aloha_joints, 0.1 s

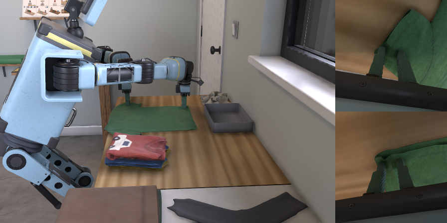R joints 113 -15 -94 22 -90 83 -127, 643 22 14, -1 0 -100, -27 -96 0, 22. L joints 102 47 -85 130 -105 92 -112, 376 174 14, 0 1 -100, -26 -96 -1, 23. Torso joints 366. Base. Camera 37 -1469 602, 30 88 -36, 94 -33 0
[1.781, 0.814, -1.488, 2.275, -1.831, 1.608, -1.960, 0.21, 1.979, -0.256, -1.641, 0.386, -1.569, 1.456, -2.220, 0.20, 0.366, 0.000, 0.000, 0.000]

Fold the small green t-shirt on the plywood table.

[1.778, 0.806, -1.491, 2.270, -1.832, 1.609, -1.956, 0.19, 1.975, -0.238, -1.643, 0.418, -1.571, 1.450, -2.206, 0.18, 0.366, 0.000, 0.000, 0.000]
